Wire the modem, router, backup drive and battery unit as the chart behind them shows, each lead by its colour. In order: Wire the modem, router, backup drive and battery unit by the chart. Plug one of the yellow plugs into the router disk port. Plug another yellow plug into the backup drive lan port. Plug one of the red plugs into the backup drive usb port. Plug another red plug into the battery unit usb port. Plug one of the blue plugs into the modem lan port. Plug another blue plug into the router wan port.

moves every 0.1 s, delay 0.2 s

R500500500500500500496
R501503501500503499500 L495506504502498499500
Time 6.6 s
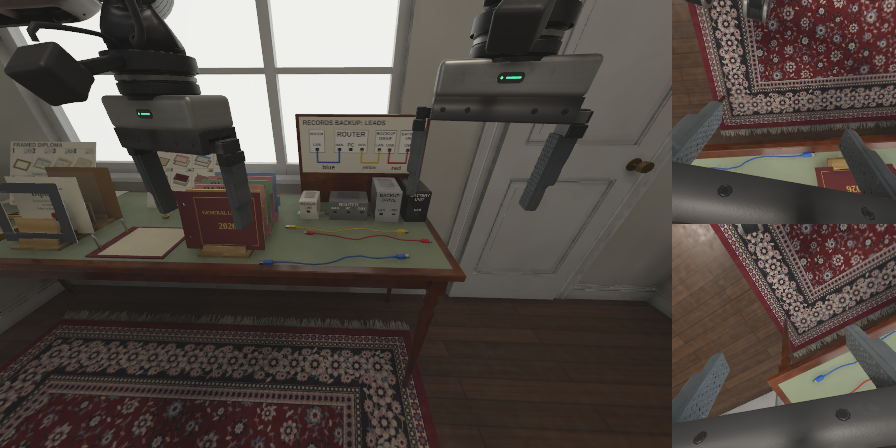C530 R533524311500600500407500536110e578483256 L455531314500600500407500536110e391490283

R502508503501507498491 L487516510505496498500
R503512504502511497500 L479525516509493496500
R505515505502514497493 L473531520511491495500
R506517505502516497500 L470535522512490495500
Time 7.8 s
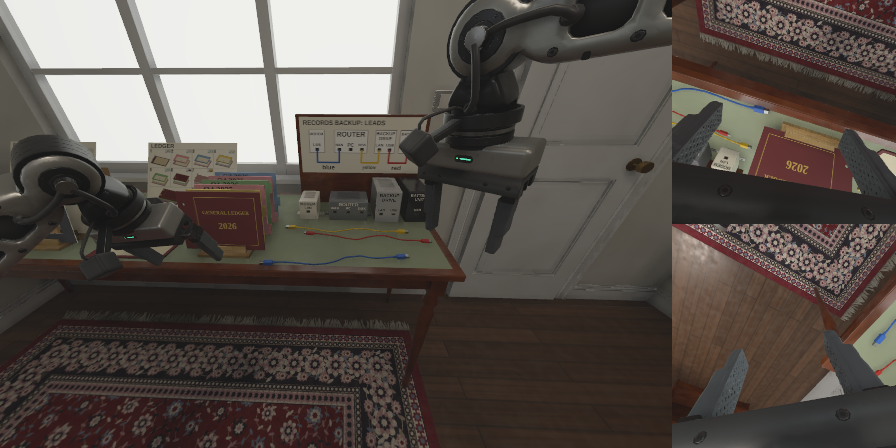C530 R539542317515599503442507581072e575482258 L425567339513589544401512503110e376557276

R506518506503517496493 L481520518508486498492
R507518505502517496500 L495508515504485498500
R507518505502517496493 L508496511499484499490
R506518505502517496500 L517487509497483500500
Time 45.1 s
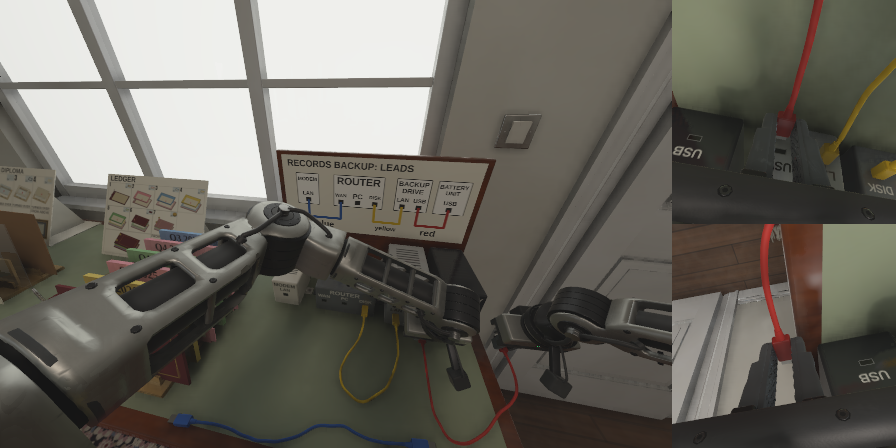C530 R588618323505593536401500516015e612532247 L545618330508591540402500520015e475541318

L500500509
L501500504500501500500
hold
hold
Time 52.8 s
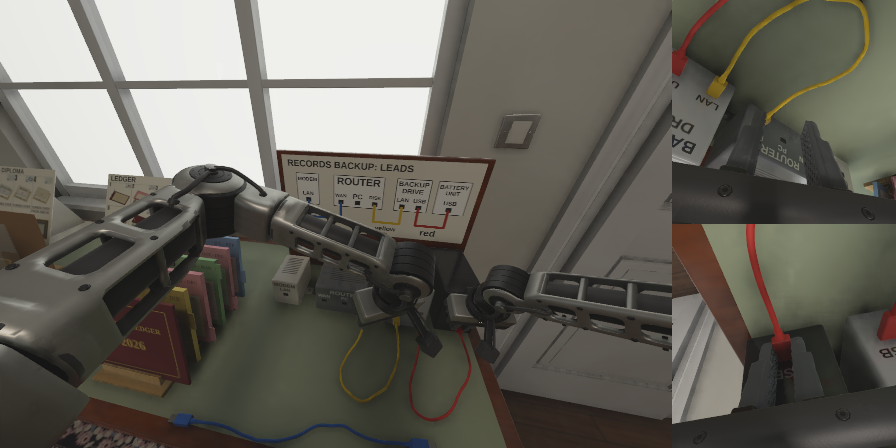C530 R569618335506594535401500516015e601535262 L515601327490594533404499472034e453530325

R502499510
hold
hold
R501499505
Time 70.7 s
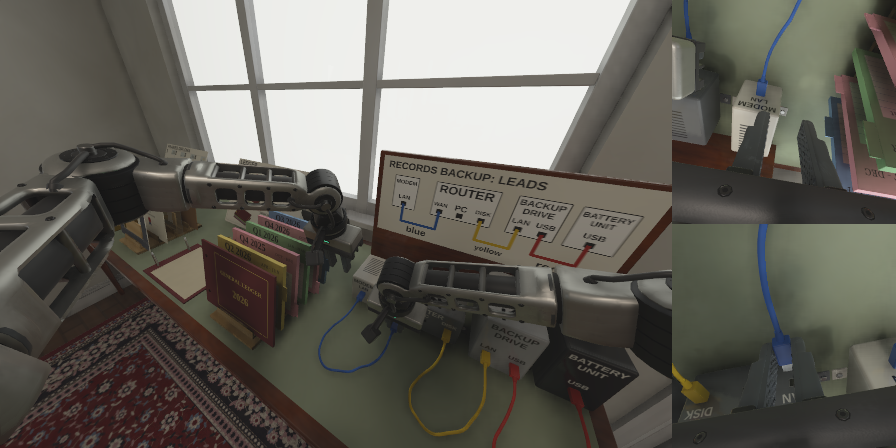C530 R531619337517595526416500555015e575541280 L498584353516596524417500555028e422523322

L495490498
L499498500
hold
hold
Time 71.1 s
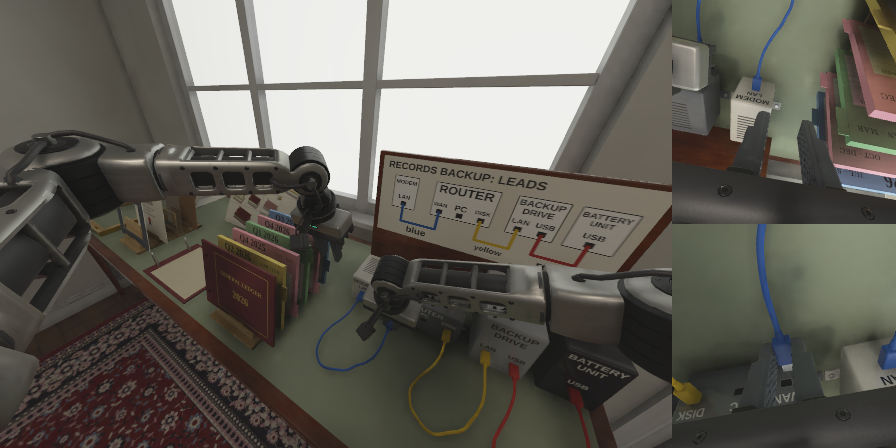C530 R530619338517595526416500555015e573542281 L494576352516596524417500555028e416520320

L500500500
hold
R503501502
R507501505
R510501506500501500500
R510500506
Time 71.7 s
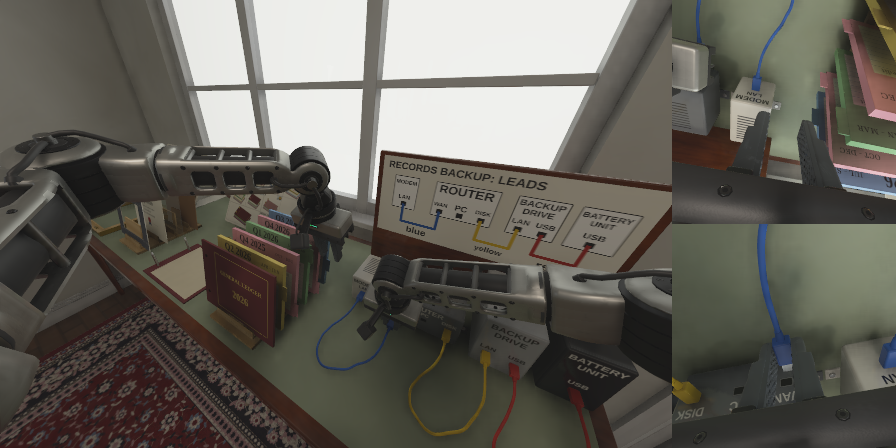C530 R531619339517595526416500555015e573542281 L494576352516596524417500555028e416520320

R507500506
R504500505
R502500503
hold
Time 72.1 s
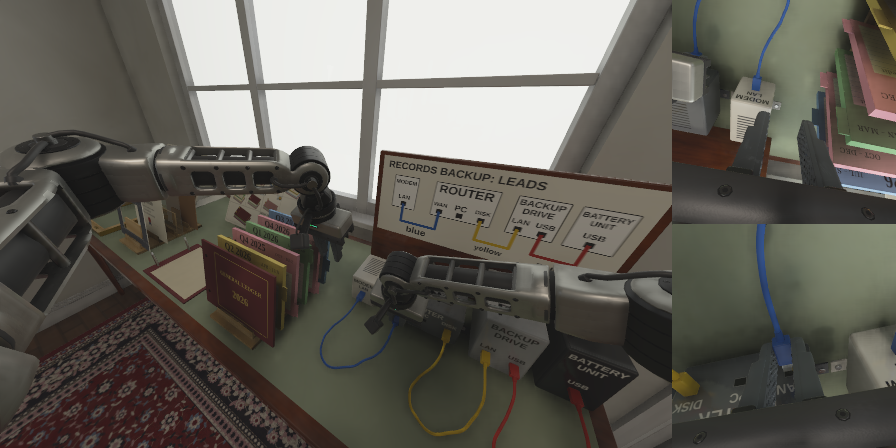C530 R535619342517595526417500556015e574542280 L494576352516596524417500555028e416520320

R500500500
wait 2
R502499503
R505499507500500499500
R505499508
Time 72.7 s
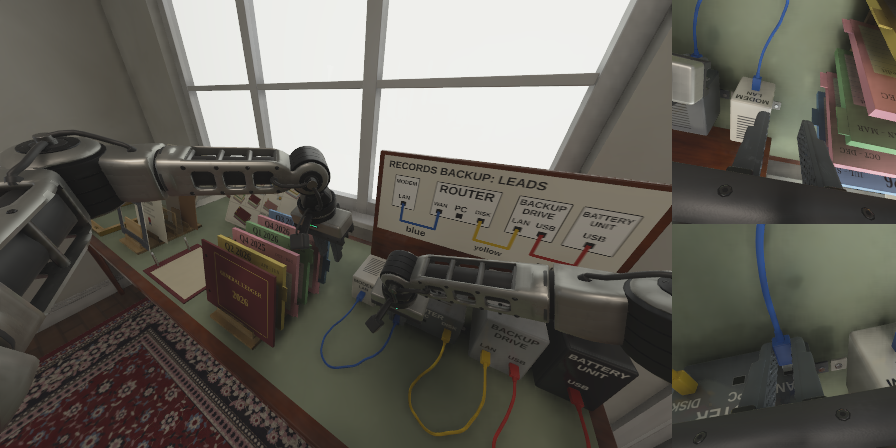C530 R535619342517595526417500555015e574542280 L494576352516596524417500555028e416520320

R505499508
R506499509
R506498509
R506499510
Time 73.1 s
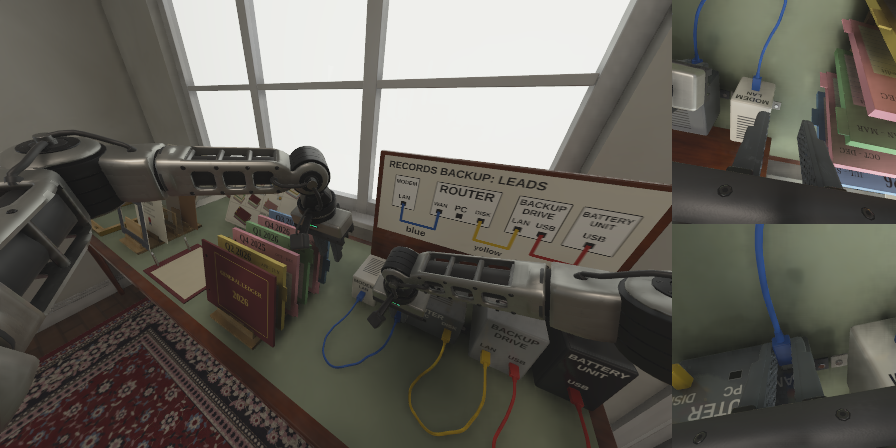C530 R536619344517595525417501555015e573542281 L494576352516596524417500555028e416520320

R506499510
R505499508
R505498508
R506498509
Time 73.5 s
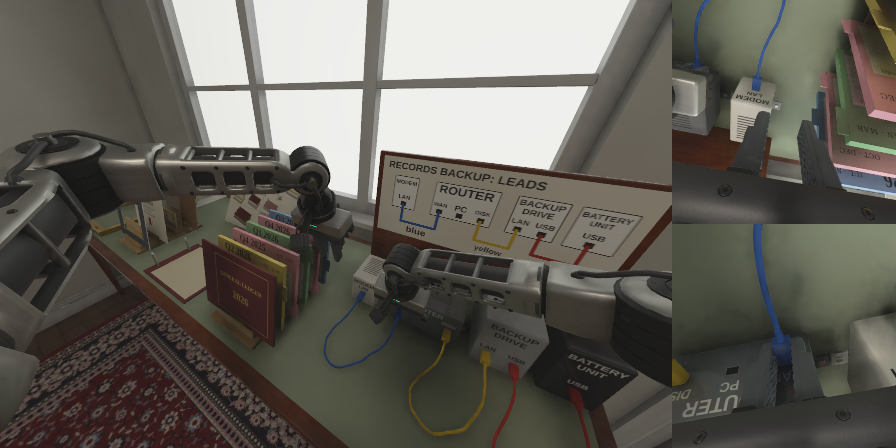C530 R537619346517596524417501555015e573543281 L494576352516596524417500555028e416520320

R507498510
hold
hold
R504499506
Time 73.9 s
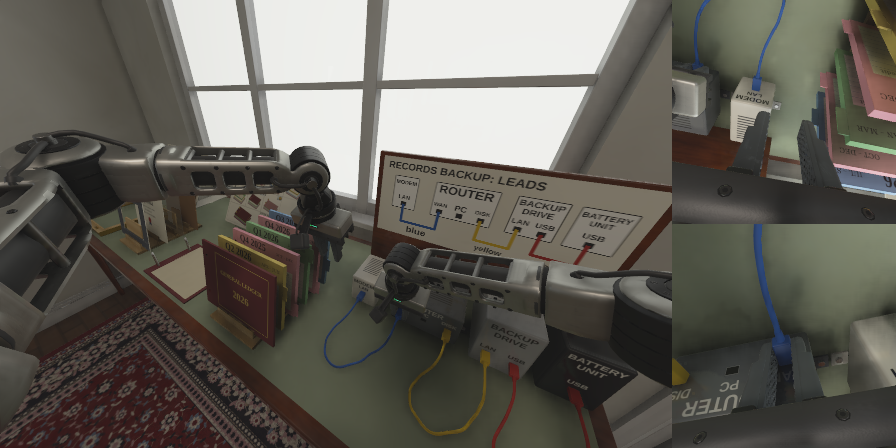C530 R537619346517596523417501555015e573543281 L494576352516596524417500555028e416520320

R502499503
R502499502
hold
hold
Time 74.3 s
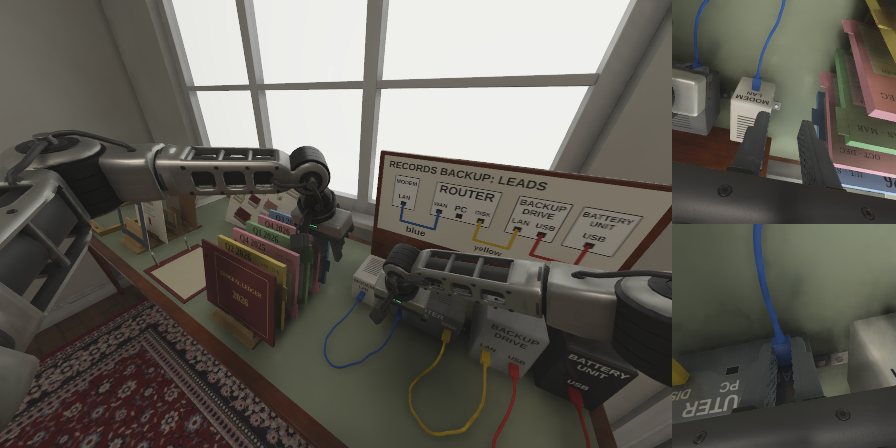C530 R537619345517595525417501555015e573543281 L494576352516596524417500555028e416520320

R501499501
R500499500
hold
hold
hold
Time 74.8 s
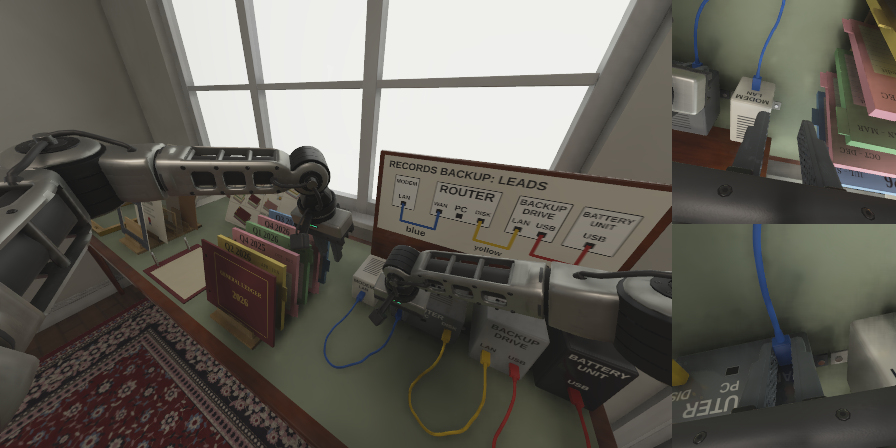C530 R537619345518595526417500555015e573542281 L494576352516596524417500555028e416520319

R500499499500500500513
hold
hold
R500500500
R500496500
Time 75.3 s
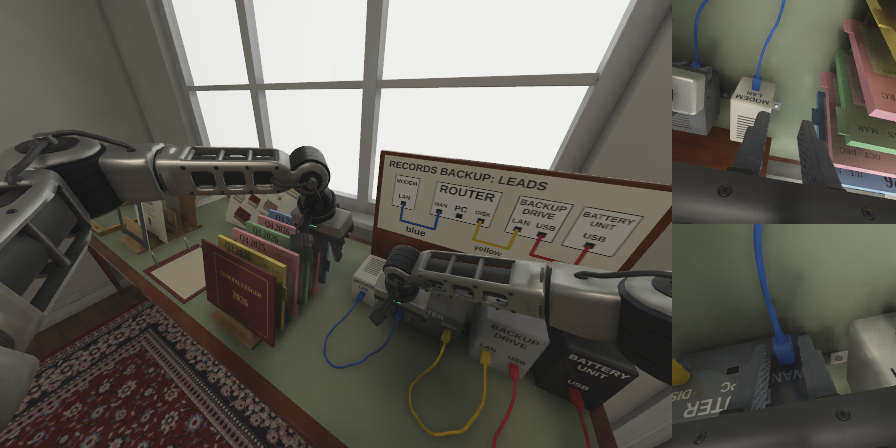C530 R537619345518595526417500555028e573542281 L494576352516596524417500555028e416520320

R499490498
R498483494
R499478490
R503476484
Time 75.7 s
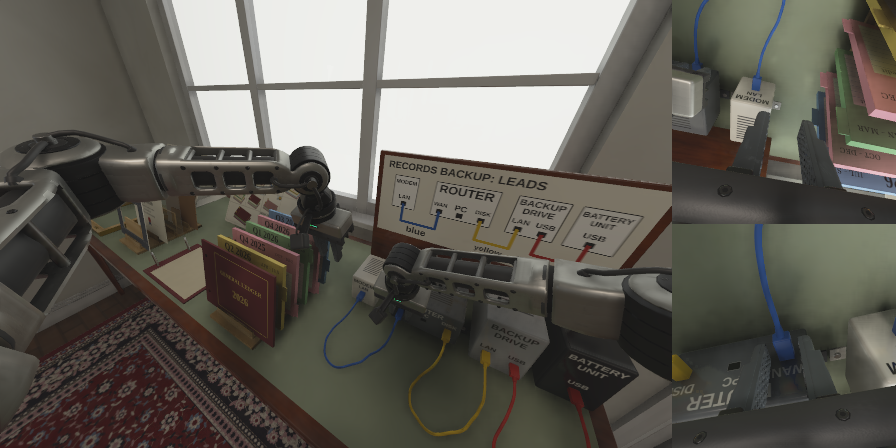C530 R537616345518595526417500555028e574541281 L494576352516596524417500555028e416520320

R508476476
R512476469
R516477464
R519478462
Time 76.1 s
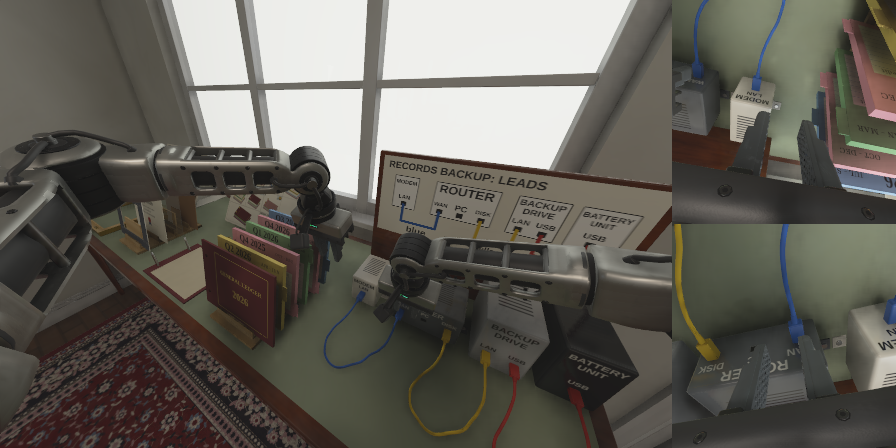C530 R538606338518595526417500555028e581534278 L494576352516596524417500555028e416520320

R520478460
R519478461
R518479463
R516482467
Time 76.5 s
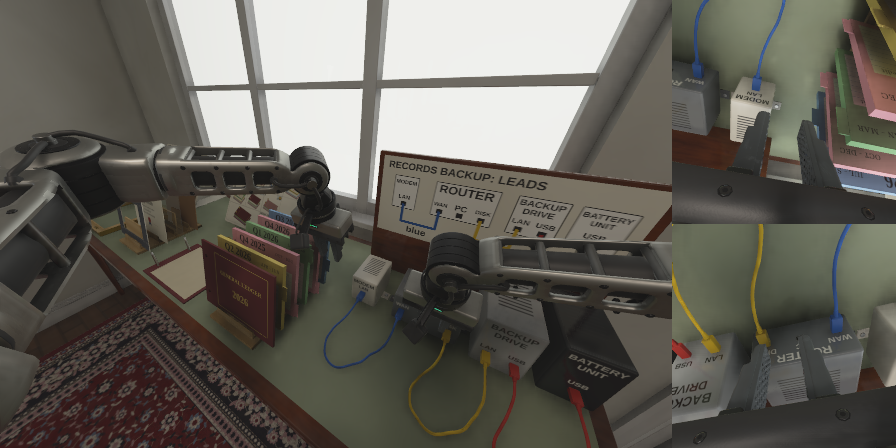C530 R545596321518595526417500555028e594527268 L494576352516596524417500555028e416520320

R513486474
R508491483
R503496492
hold
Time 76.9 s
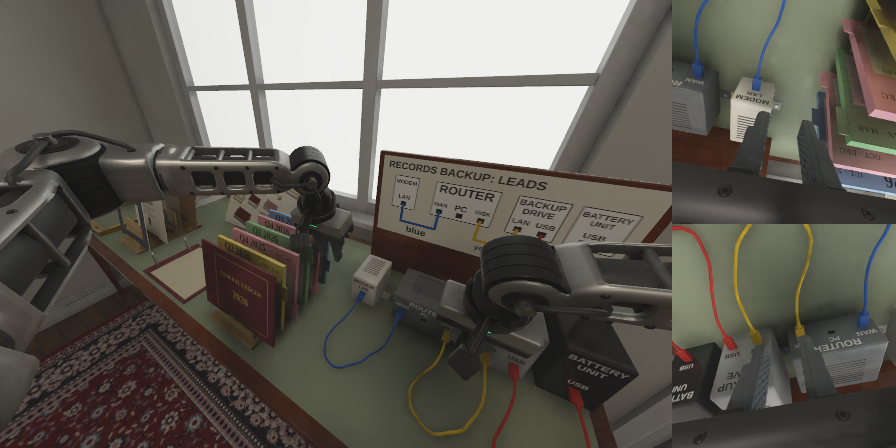C530 R552588307517595526417500555028e604522258 L494576352516596524417500555028e416520320

hold
hold
hold
hold
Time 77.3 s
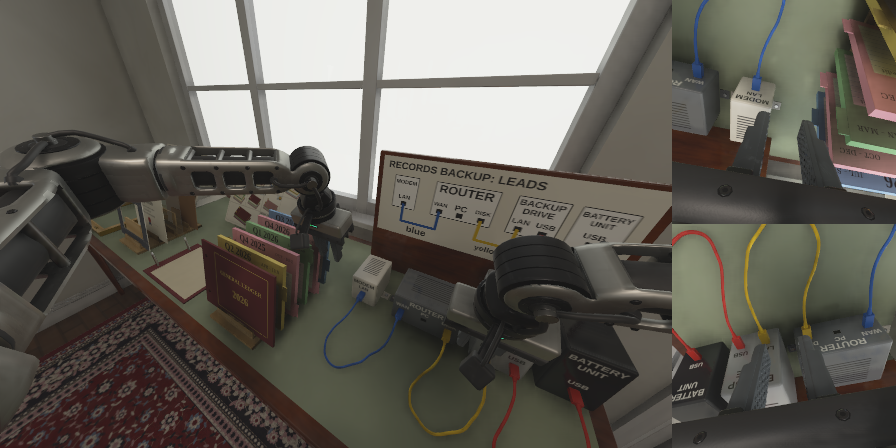C530 R552587305518595526417500555028e605522256 L494576352516596524417500555028e416520320

hold
hold
hold
hold
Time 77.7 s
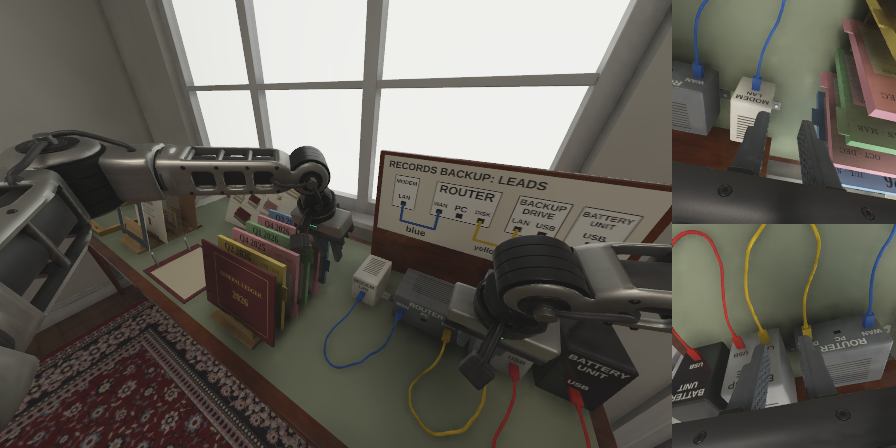C530 R552587305518595526417500555028e605522257 L494576352516596524417500555028e416520320

hold
hold
hold
hold
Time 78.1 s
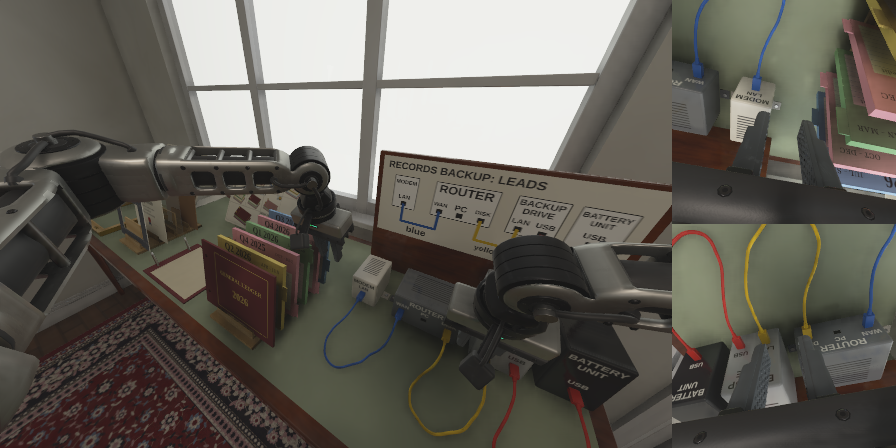C530 R552587305518595526417500555028e605522257 L494576352516596524417500555028e416520320

done
